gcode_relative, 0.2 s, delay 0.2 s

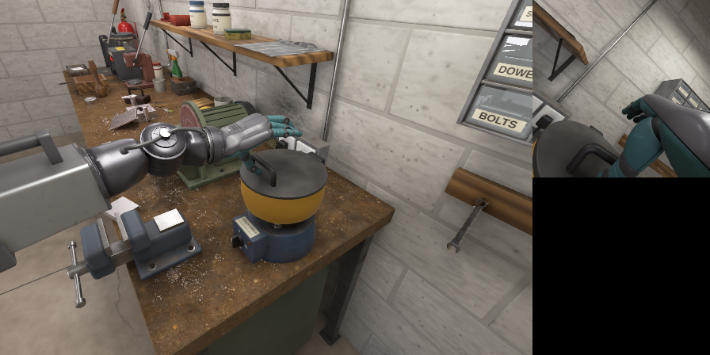R 666 -490 275, 46 -54 -71, 46 -54 71, 93, tips 15 -10 122, 21 103 119, 4 105 123, -13 105 119, -28 102 98. Camera 176 -551 546, 81 12 -57, 17 -99 2

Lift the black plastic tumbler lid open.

G91 G1 X8.2 Y-6.8 Z21.9 A0.7 B0.6 C0.5 S93.1
